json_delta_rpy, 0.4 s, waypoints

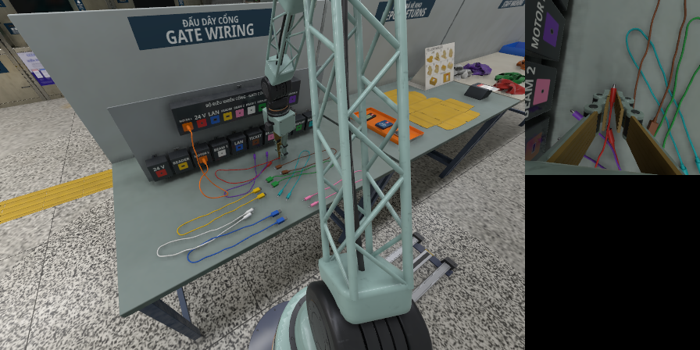R 667 -278 28, 1 -16 -99, -100 -6 0, 10. Base. Head -29 44. Camera 52 170 630, 62 -35 -70, -48 -88 0

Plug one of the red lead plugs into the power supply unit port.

{"arm": {"position": {"x": 2.5, "y": 66.8, "z": 144.3}, "rotation": {"roll": -1.4, "pitch": 0.2, "yaw": 13.5}, "grip": 0.00}, "base": {"forward": 0.0, "left": 0.2, "turn_left": 0.0}}
